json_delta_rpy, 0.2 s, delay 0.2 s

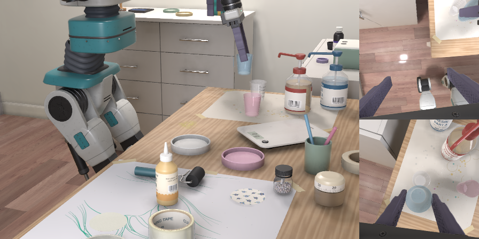R 593 -59 904, 26 3 -97, 10 -99 0, 57. L 439 138 1029, 0 0 -100, 0 -100 0, 128. Camera 950 -1863 1297, -30 90 -32, 95 31 -2

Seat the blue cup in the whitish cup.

{"right": {"position": {"x": 15.8, "y": 0.5, "z": -5.3}, "grip": 0.43}}
